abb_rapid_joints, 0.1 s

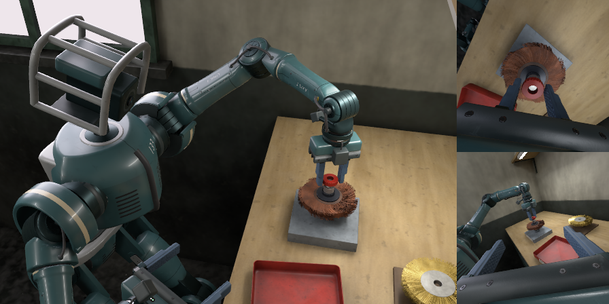R joints 45 40 13 102 -63 89 -23, 431 -253 1128, 25 97 -7, 97 -25 -6, 110. L joints 131 30 -127 74 -53 89 160, 527 220 1005, -1 0 -100, 80 61 -1, 43. Torso joints 258. Base. Camera 737 -723 1800, -37 71 -60, 89 45 -2
T_ROB_R: MoveAbsJ [45.5,39.6,13.2,102.4,-63.3,89.1,-22.9], vmax, fine, tool0;
T_ROB_R: g_MoveTo 110.0;
T_ROB_L: MoveAbsJ [131.3,29.6,-126.5,74.0,-52.6,89.2,159.6], vmax, fine, tool0;
T_ROB_L: g_MoveTo 43.2;
Set_torso [257.6];
Set_base [0.0,0.0,0.0];

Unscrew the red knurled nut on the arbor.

T_ROB_L: MoveAbsJ [131.2,29.6,-126.4,74.0,-52.7,89.2,158.9], vmax, fine, tool0;
T_ROB_L: g_MoveTo 50.2;
Set_base [-0.2,0.0,0.0];
